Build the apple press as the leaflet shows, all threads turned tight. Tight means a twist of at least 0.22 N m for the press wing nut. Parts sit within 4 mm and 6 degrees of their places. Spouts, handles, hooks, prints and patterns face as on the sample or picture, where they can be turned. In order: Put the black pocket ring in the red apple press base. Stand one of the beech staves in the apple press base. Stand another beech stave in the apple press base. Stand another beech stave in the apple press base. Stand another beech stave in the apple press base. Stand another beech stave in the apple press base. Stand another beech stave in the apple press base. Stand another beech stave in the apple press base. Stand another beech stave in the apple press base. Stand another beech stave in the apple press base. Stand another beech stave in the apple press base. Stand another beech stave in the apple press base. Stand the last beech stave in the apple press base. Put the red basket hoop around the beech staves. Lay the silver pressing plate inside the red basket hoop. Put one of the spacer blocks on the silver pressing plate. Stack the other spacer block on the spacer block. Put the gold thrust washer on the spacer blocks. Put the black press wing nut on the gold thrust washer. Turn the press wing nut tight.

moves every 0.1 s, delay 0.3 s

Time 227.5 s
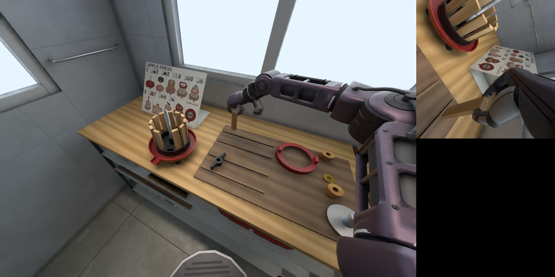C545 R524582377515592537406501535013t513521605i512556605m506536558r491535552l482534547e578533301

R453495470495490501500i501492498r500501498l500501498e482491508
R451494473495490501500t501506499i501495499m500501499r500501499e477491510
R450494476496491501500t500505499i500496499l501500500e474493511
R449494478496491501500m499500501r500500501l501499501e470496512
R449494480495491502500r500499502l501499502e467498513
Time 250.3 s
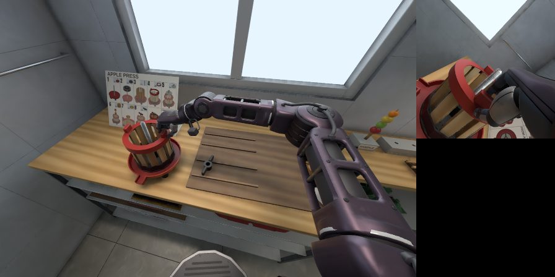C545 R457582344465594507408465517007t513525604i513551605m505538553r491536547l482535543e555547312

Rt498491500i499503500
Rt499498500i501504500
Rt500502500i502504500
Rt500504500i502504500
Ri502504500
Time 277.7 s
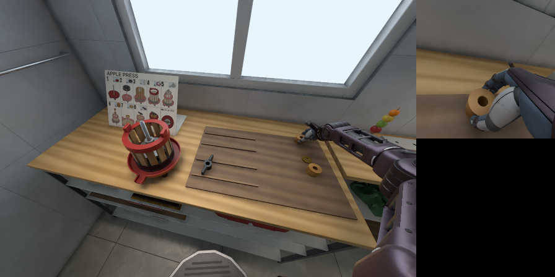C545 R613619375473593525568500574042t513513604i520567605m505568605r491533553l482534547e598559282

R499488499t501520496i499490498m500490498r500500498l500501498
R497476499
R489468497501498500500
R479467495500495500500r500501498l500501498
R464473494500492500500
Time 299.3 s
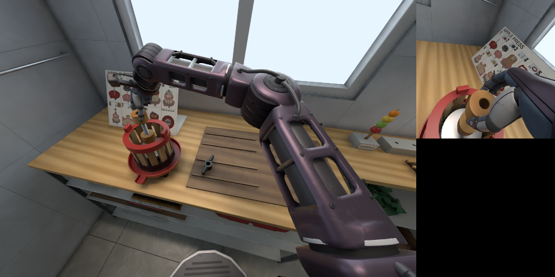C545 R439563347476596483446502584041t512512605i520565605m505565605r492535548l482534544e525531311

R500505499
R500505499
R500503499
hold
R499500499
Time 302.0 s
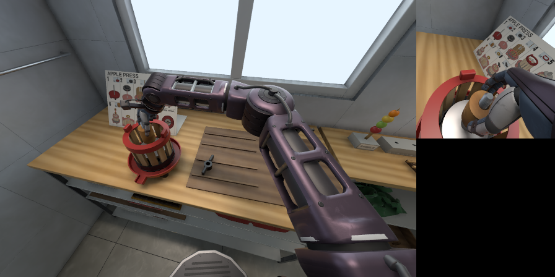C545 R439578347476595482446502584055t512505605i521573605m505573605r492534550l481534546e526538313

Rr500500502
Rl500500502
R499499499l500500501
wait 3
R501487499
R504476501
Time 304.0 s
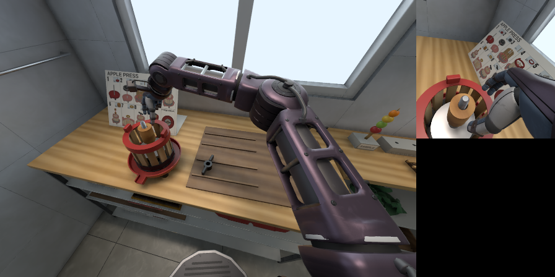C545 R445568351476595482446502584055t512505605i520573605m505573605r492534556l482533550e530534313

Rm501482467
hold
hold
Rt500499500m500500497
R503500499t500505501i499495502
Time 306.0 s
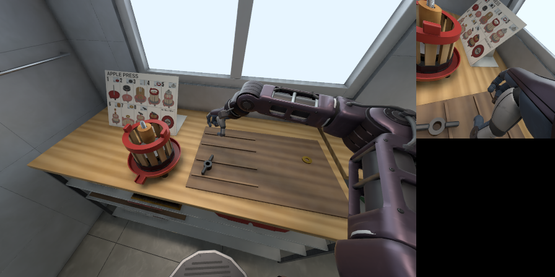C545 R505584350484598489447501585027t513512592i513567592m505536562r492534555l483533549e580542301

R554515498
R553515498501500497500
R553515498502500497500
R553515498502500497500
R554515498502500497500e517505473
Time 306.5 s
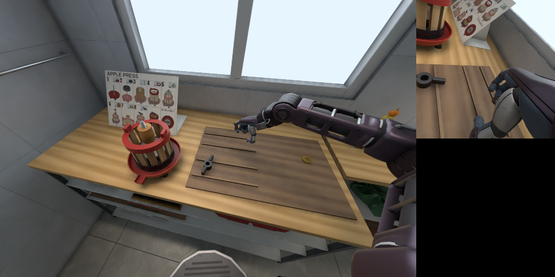C545 R533592349488599491447501584031t513510591i513569591m505536563r492533556l482533550e596547287

R555515497501500497500e514504475
R554515497502500497500e511504479
R554516498502500497500e509505481
R554515498502500497500e507504484
R554515498
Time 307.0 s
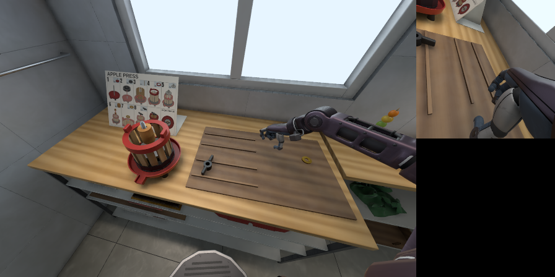C545 R561601348493600495447501584031t513509591i513569591m505536563r492533556l482533550e605550273

R554515498502500497500
R553515498502500497500
R553515498502500497500
R549514498502500497500
R541511499
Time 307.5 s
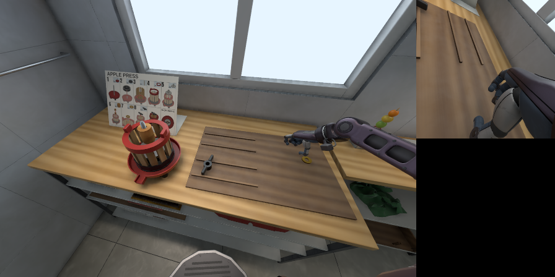C545 R589609348497600498447500585031t513509591i513569591m505536563r492533556l482533550e608553265

R524506499501500498500
R509502499
hold
hold
hold
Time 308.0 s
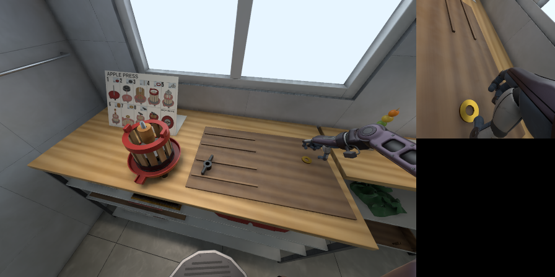C545 R609614347500600500447500585031t513509591i513569591m505536563r492533556l482533550e608556266

hold
hold
R498499501
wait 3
R499509499
R500518499
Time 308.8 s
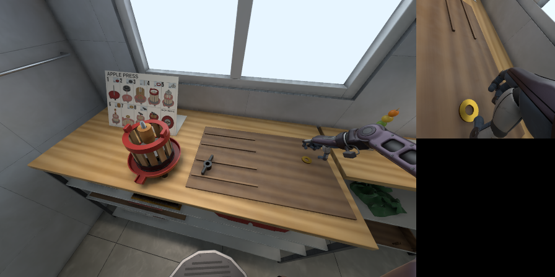C545 R609614347500600500447500585031t513509591i513569591m505536563r492533556l482533550e608556266

R500521499
R500517499
R499515499500499500500
R499513499
R499508500
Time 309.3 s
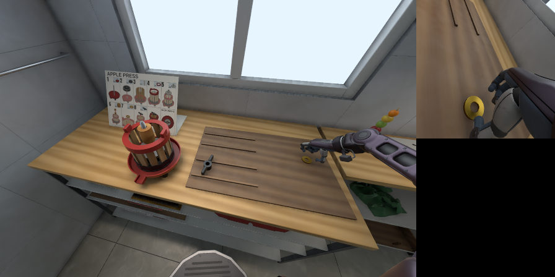C545 R609620347500600500447500585031t513509591i513569591m505536563r492533556l482533550e607558267

hold
hold
hold
hold
R499500499
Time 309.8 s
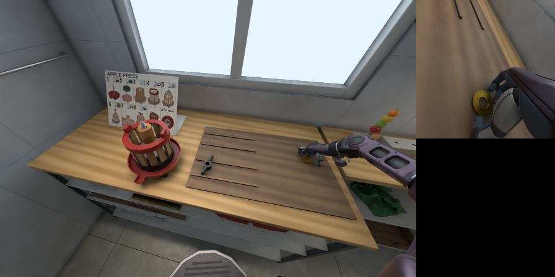C545 R609626347500600500446500584031t513509591i513569591m505536563r492533556l482533550e606561269

R499501499
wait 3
Rt500505500i500495500
hold
R499500500i500495500
Rt501504500i501495500
Rt500499500i500499500
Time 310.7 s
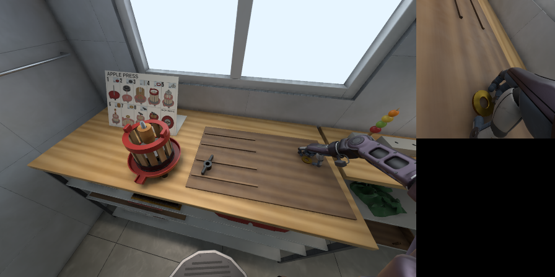C545 R609626347500600500446500584030t513510591i513568591m505536563r492533556l482533550e606561269

R499500499t500504499i501495499m500500499r500500499l500500499
R499501499t500506499i501494498m500500497r500500497l500500498
hold
Rt500504499i500496499m500500497l500500498
Rt501504499m500500498r500501498
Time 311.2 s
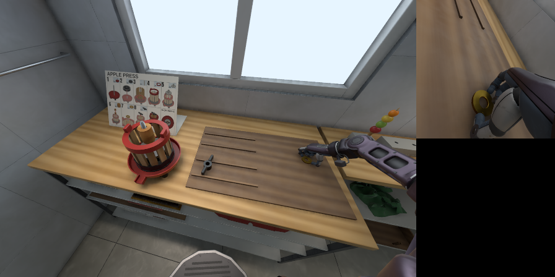C545 R609626347500600500446500584024t513513591i514563591m505536563r492533556l482533550e606561269

Rt501505499i501495499m500500498l500501498
hold
Rt500506499i501494499
Rt500507499i501492498r499500499
hold
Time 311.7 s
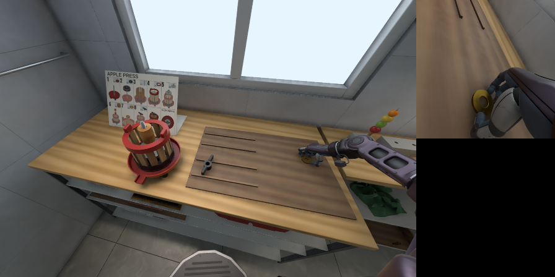C545 R609626347500600500446500584022t514515590i514563591m505536558r492534552l482533547e606561269

R499500499t500508498i501491497m500501499l500500499
R499497499t501509498i502490497r500501499
R499493500t501510498i502489497m500500498
R499487500t501511497r500501499
R498482500t501513497i501489497r500500499l500501499
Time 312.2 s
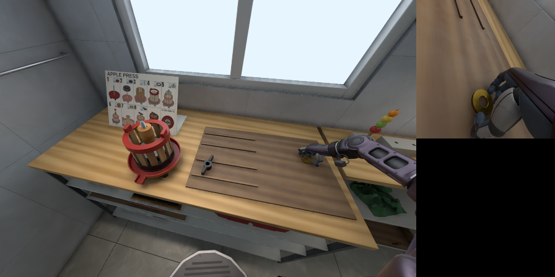C545 R609626347500600500446500584022t513515591i514563591m505537558r491534551l482534546e606561269

R492475499t501514496i501488496m500500499
R484471500t501512497i502489496m500501498r500500498l500501498
R467473500500499500500t501506498i501494498
R452478500500498500500t500502500i500498500m500501498r500501498
R446482501500497500500t500496503i499500504m500499508r500499507l501498506
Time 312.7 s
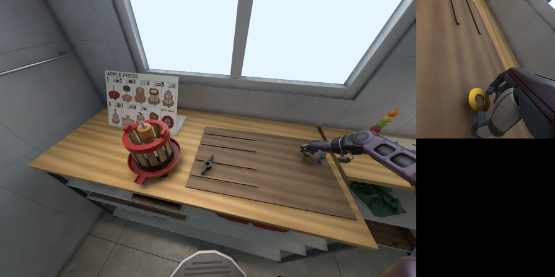C545 R608619347500600500446500584017t513519590i514559591m505537556r492535550l482534545e607558267

R464489501t500498502i500499503
R484495500t500501502i500498503
Rt500503500i500496500
Rt500504500i500495500
Rt500504500i500495500
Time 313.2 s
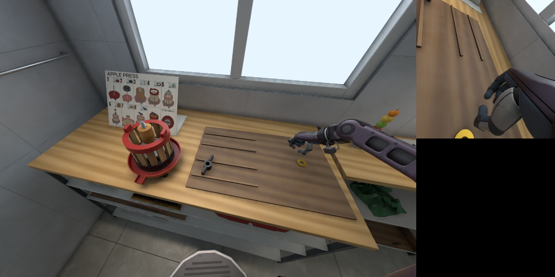C545 R589609348500600500443500582006t514525590i515551591m505536559r492534553l482533548e609554265

Rt500504500i500495500
Ri500496499
R503501498t500493500i499511499
R514506494500501500500t499482500i497524499
R525510490500502500500t498480501i497524500
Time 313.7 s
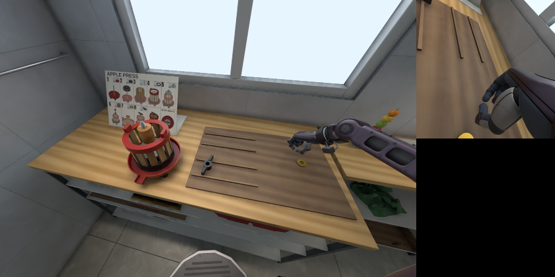C545 R588609348500600500443500582000t514530591i516545592m505536562r492534555l482533550e609554265

R531512488500503500500
R528511489t499493500
R516506493
hold
R499500500500501499500
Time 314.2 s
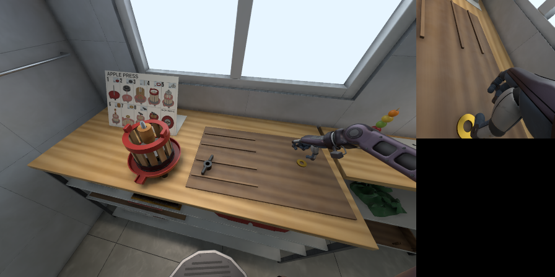C545 R597613345500600500445500584027t513512591i513567592m505536562r492534555l482533550e610555262

R499500500
hold
hold
R499506499
R500515499
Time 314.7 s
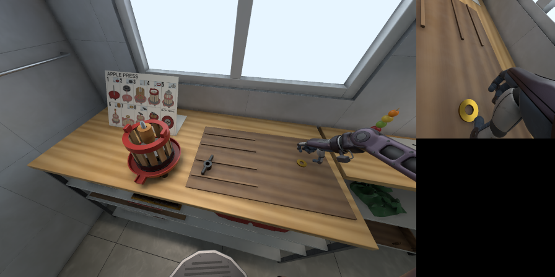C545 R601614343500600500447500585031t513510591i513569592m505536562r492534555l482533550e610555260

R500520499
R499518500500499501500
R498516500
R499515499500500500500
R499510499
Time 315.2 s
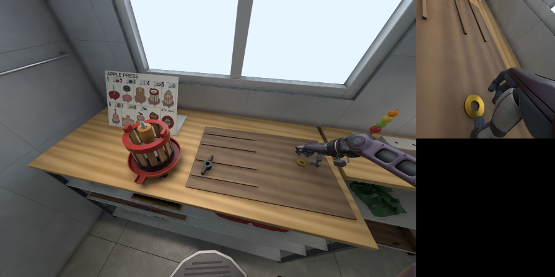C545 R601620343500600500447500585031t513510591i513569592m505536562r492534555l482533550e609557261

hold
hold
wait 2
R499500500
hold
R499501500
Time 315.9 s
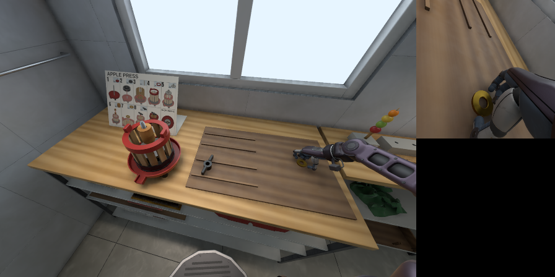C545 R601626343500600500446500584031t513510591i513569592m505536562r492534555l482533550e609559263

R499501499
R499501499
R499501499
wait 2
Rt501503500i501495500
hold
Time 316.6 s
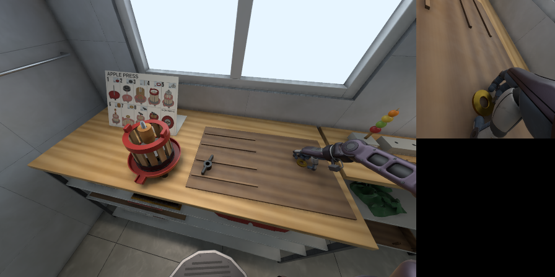C545 R601626343500600500446500584031t512510591i513569592m505536562r492534555l482533550e609559263

hold
Rt501506500i500495500
Ri501495500
Ri500495500
Rt500502499i501496499
Rt500508498i501491497m500500498r500500498l500500498
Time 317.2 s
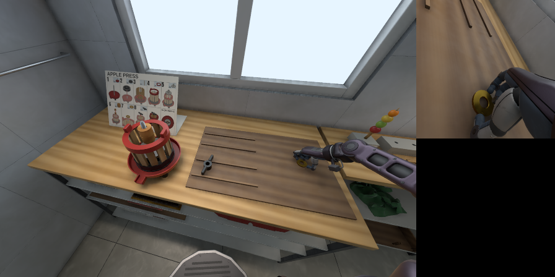C545 R601626343500600500446500584024t513513591i513563591m505536562r492534555l482533550e609559263

Ri501492497m500500497
Rt501506499i501494499r500500498
Rt501507498i501493498m500500497r500500498l501500498
R499501500t501508498i501492498r500500498
Rt501509498m500500498r500500498
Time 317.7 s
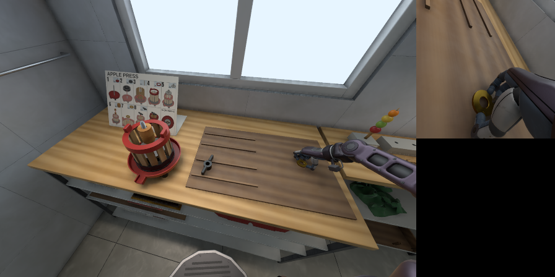C545 R601626343500600500446500584022t513515591i514562591m505537560r492534554l482533548e609559263

Ri502491497m500500498r500501498l500501499
hold
Rt501511497i502489496r500501498l500501499
hold
Rt501512497i501488496m500501499l500501499
R499499500
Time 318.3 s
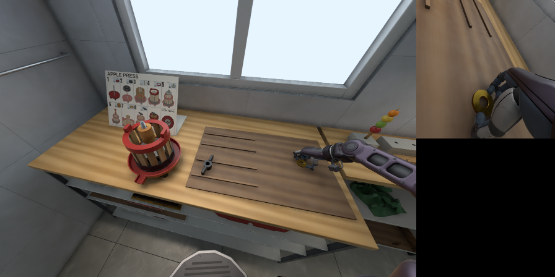C545 R601626343500600500446500584022t513515591i514562591m505537556r492535551l482534546e609559263

R499496500t502514496i502487495m500501498r500500499l500501499
R499493500
R499491499t502516495i502485495r500501498l500500499
R499490499t502516495i503484494m500500499l500500499
R499489500
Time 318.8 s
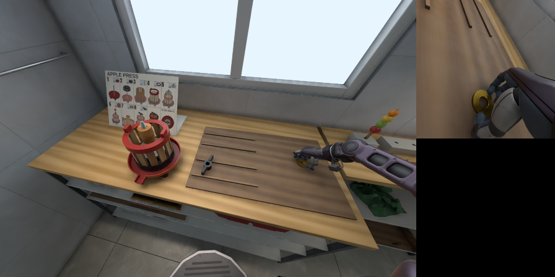C545 R601626343500600500446500584022t513515591i514561591m505538555r492535549l482535545e609559263

R499489500i502487495m500500499l500500499
R499489500t501508498i501495499
R499491499t499493504i499501506m500499509r500498508l501498507
Rt499493505
Rt499495504i499500505
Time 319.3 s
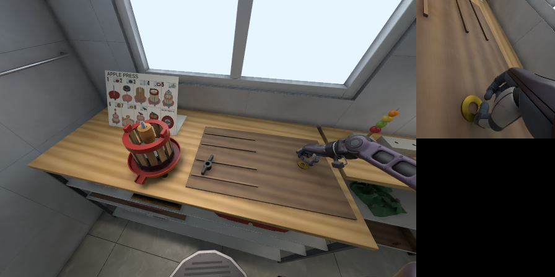C545 R601621343500600500446500584000t515530586i517546586m505538553r492536548l482535543e609558262

Rt500501501i500497501
Rt500504500i500495500
Rt500506500
Rt499492500i498514500
Rt499482501i497524500
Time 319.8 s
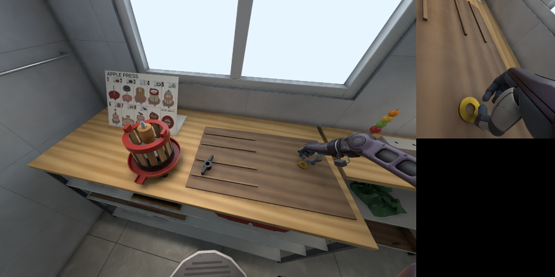C545 R601619343500600500446500584002t514527591i516546592m505537562r492534555l482533550e610557261

Rt498482501i497523499
Rt498487501
Rt499495499
hold
hold
